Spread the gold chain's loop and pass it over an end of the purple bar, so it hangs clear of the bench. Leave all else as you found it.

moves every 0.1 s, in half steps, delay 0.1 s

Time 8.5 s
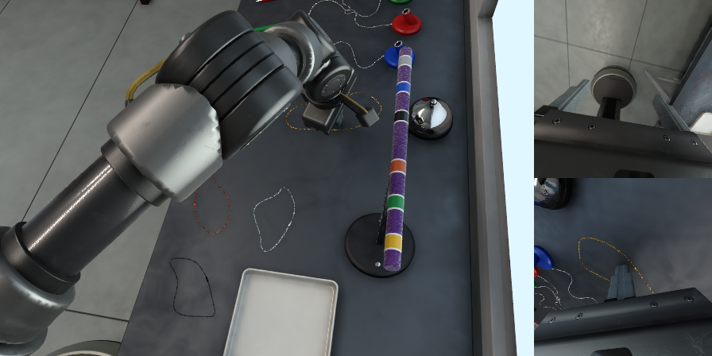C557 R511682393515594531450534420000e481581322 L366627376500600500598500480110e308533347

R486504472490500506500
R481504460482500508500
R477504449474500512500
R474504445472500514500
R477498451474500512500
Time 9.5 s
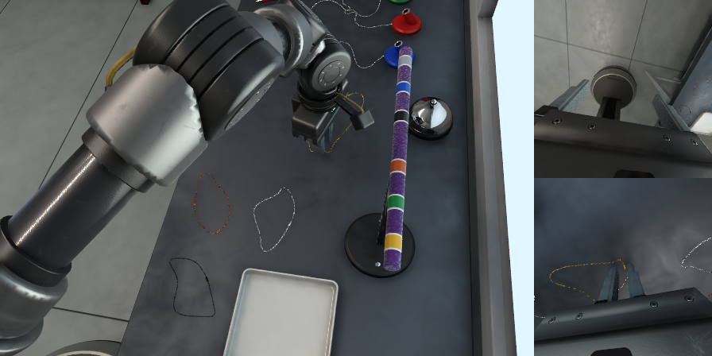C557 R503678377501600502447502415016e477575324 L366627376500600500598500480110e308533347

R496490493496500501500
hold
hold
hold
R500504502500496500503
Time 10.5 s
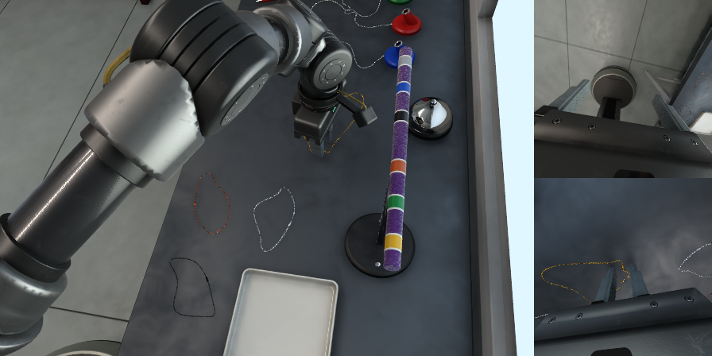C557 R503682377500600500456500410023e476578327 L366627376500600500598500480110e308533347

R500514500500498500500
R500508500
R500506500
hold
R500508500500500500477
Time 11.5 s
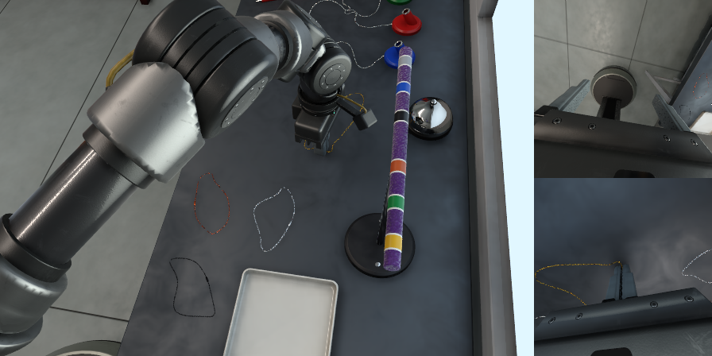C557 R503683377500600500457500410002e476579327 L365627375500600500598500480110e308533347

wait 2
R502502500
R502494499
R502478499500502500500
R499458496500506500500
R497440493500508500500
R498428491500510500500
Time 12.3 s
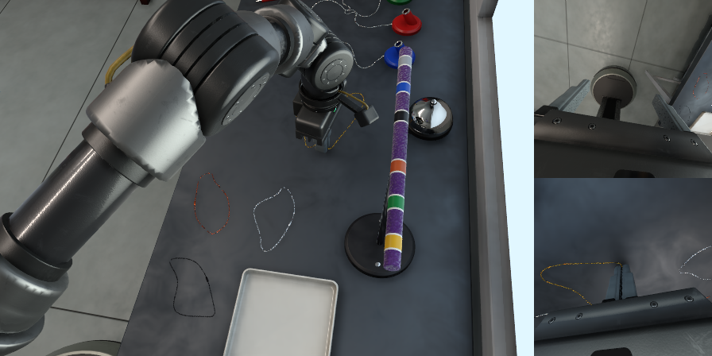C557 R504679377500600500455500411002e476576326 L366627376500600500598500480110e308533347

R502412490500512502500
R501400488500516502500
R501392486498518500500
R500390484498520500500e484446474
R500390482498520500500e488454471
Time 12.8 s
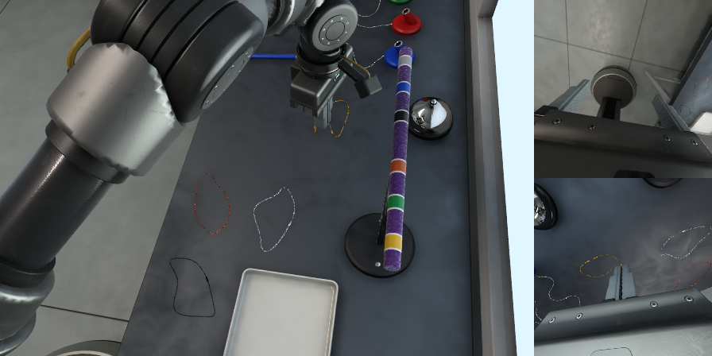C557 R504657374500600500445500417002e474563319 L366627376500600500598500480110e308533347

R500396475500520500500e491458469
R502406466498520500500e492460465
R500416455498518501500e498464458
R500426440500518502500
R501438428500520500500
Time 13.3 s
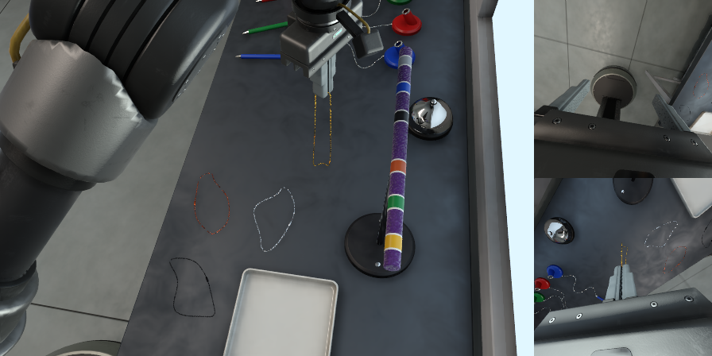C557 R504632367500600500431500427002e472552310 L366627376500600500598500480110e308533347

R502452412498520500500
R503462402498520500500
R502470396498518500500
R503474392498518501500e510482398
R502476387498518501500e504482396
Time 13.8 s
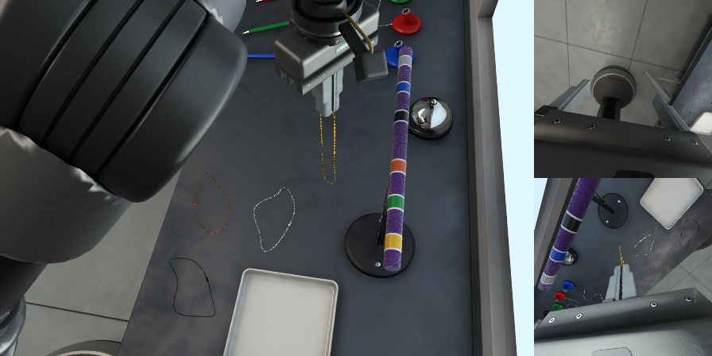C557 R504619343500600501419500441002e476543283 L366627376500600500598500480110e308533347

R502476385498520500500e489478397
R502476387498520500500e482478401
R502474387498518500500e471474407
R501474389498518500500e470478411
R503478394498518500500e472486417
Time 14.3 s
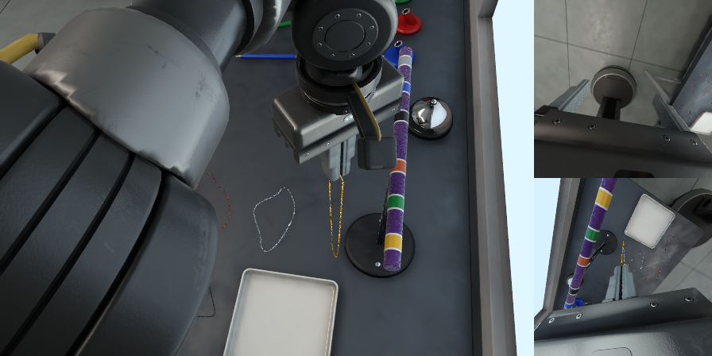C557 R504613314500600500411500455002e471538257 L366627376500600500598500480110e308533347

R501480408500516502500e476494429
R502484420500512502500e472490446
R501486436498510500500
R499488451498508500500
R500492467498506500500
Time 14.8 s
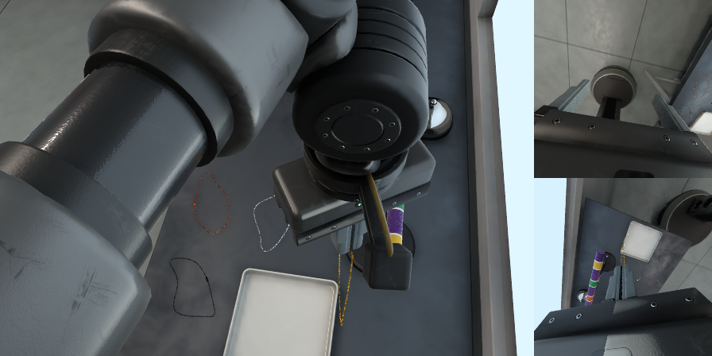C557 R505609295499600501406500466002e465536245 L366627375500600500598500480110e308533347

R501494478
R502498490500502500500
hold
hold
hold
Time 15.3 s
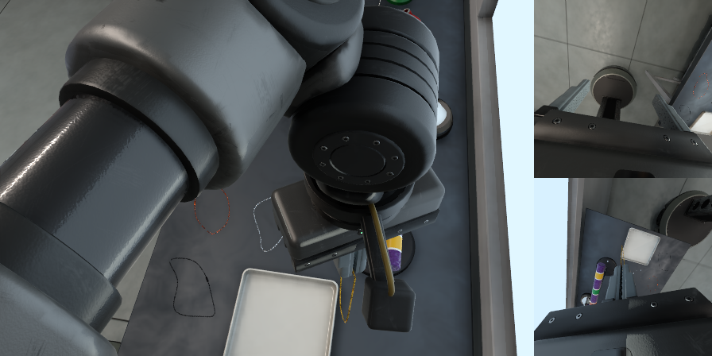C557 R505608290499600500405500469002e464536241 L366627376500600500598500480110e308533347

hold
hold
hold
hold
hold
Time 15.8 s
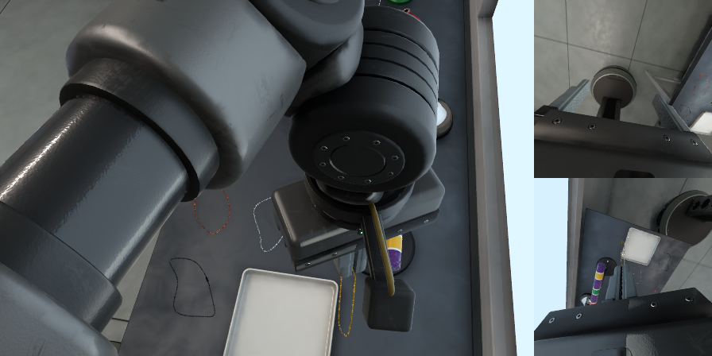C557 R505608290499600500405500469002e464536241 L366627376500600500598500480110e308533347

hold
hold
hold
hold
hold
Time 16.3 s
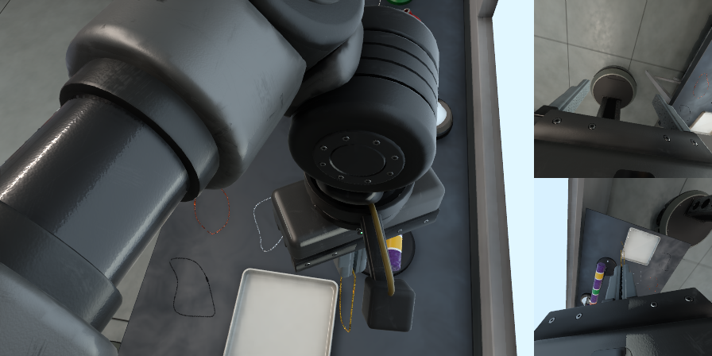C557 R505608290499600500405500469002e464536241 L366627376500600500598500480110e308533347

hold
hold
hold
hold
hold
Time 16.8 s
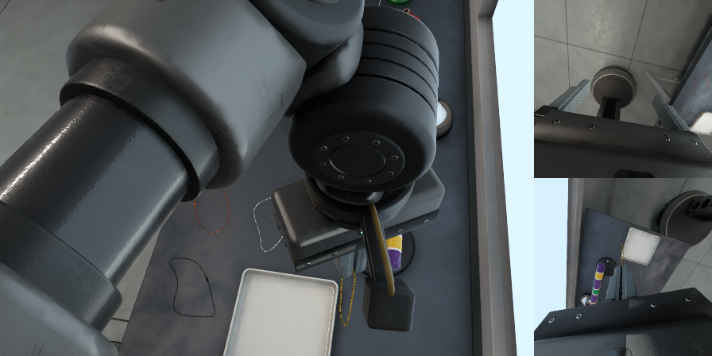C557 R505608290499600500405500469002e464536241 L366627376500600500598500480110e308533347

hold
hold
R502500500
R506500501
R512504503
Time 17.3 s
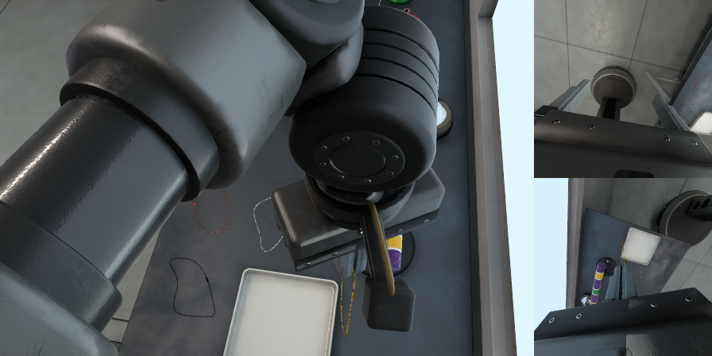C557 R505608290499600500405500469002e464536242 L365627376500600500598500480110e308533347

R519506505499500498500
R525506508
R527504508
R525504508
R525502506
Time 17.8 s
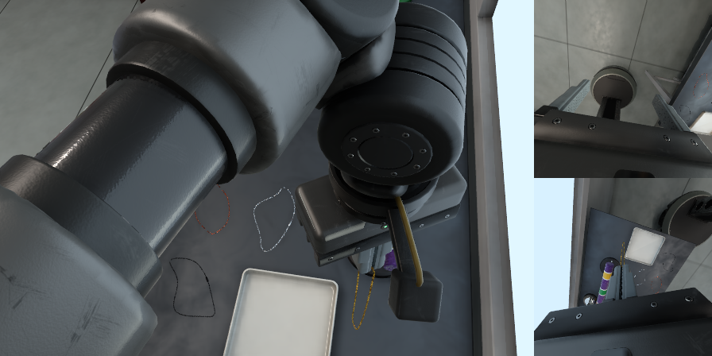C557 R510609291500600500405500469002e466536245 L366627376500600500598500480110e308533347

R526502504
R526502502
R527502498
R530500497
R529498499
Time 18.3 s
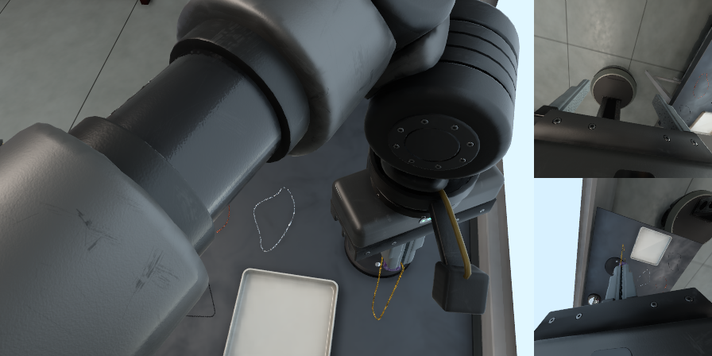C557 R517610292500600500405500469002e469537251 L366627376500600500598500480110e308533347

R524498504
R518500512
R511502521
R505502530
R498502536
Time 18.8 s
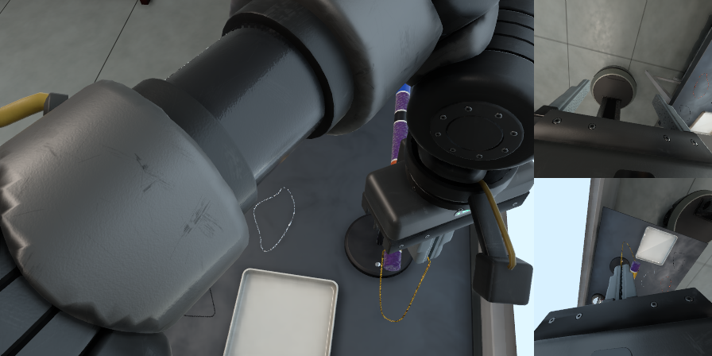C557 R522610294500600499405500469002e471538256 L366627375500600500598500480110e308533347

R492504535
R486506534
R483508527
R483506521
R488504516
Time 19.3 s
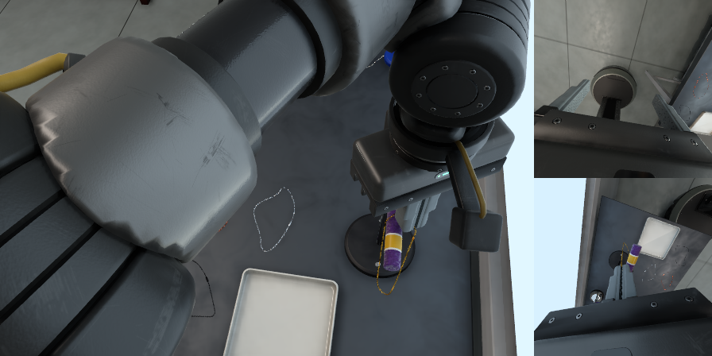C557 R520611303501600499405500469002e472538260 L365627376500600500598500480110e308533347

R491502510
hold
hold
hold
R500500500
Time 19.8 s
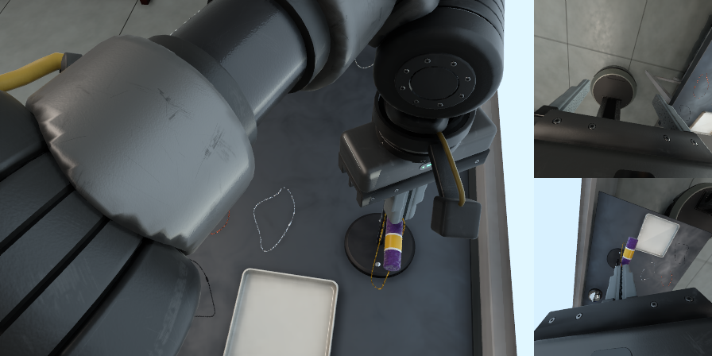C557 R519612305501600500405500469002e472538260 L366627376500600500598500480110e308533347

hold
hold
R498500500500500500514
hold
hold
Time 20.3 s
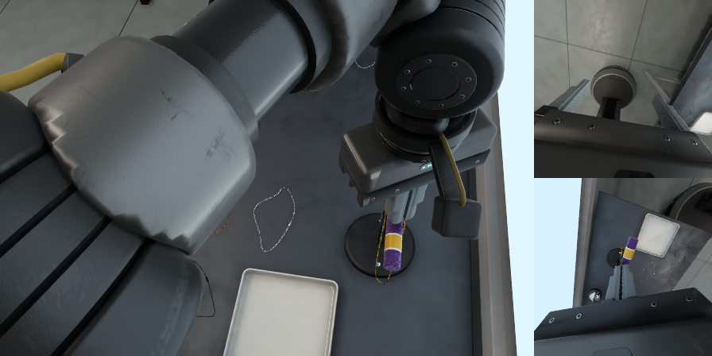C557 R519612305500600500405500469002e472538260 L366627376500600500598500480110e308533347

hold
hold
hold
R500496500500500500504
R500488500
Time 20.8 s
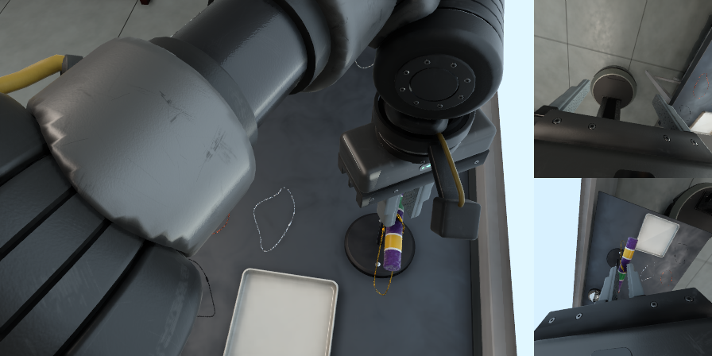C557 R518612305500600500405500469020e472538260 L366627376500600500598500480110e308533347

R496478501500500500510
R487466503
R474458506500500500515
R455454508
R440460510500500500512
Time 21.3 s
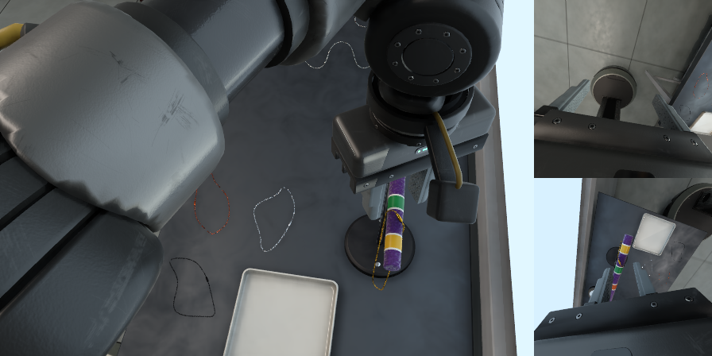C557 R516606305500600500405500469044e469535262 L366627376500600500598500480110e308533347

R434468511
R444476511500500500504
R459484507
R478492505
hold
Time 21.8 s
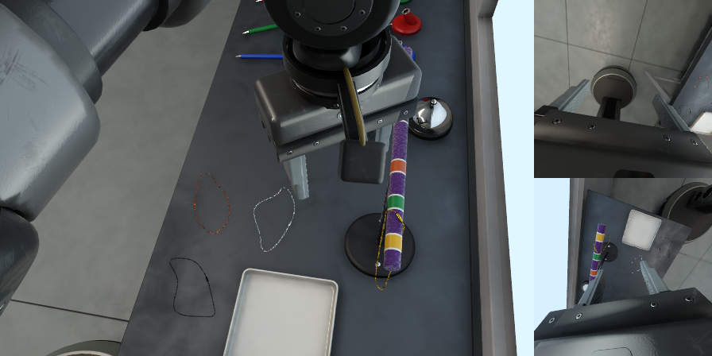C557 R502598308501600500405501469060e462531258 L365627375500600500598500480110e308533347

hold
hold
hold
R498500500
hold
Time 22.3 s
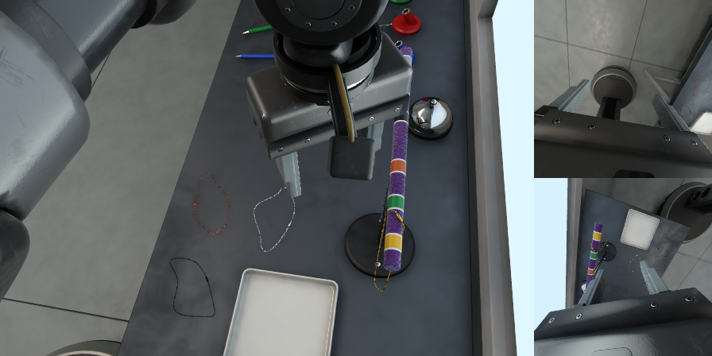C557 R502598308501600500405500469060e462530258 L366627376500600500598500480110e308533347

hold
hold
hold
hold
hold
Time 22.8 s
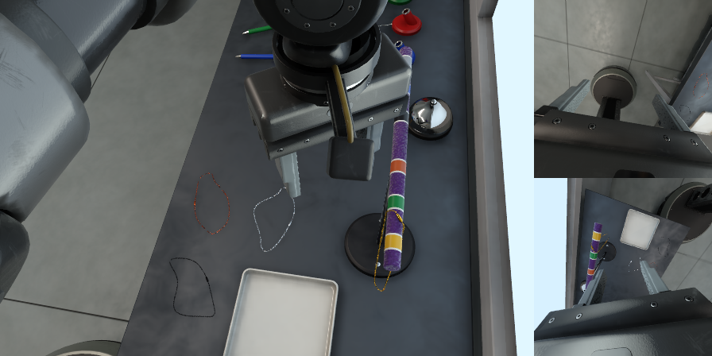C557 R501598308500600500405500469060e462530258 L366627376500600500598500480110e308533347

done
